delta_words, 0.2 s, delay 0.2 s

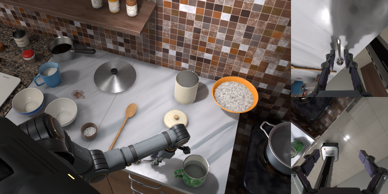R 421 885 165, 0 100 0, 41 0 -91, 106. L 5 1150 510, -40 92 0, -1 0 -100, 26. Camera 1179, -2 81 59, 100 3 0

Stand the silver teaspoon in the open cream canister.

R left 2 up 1 near 1 tipaway 0 open 1 L left 1 down 11 near 1 tipaway 0
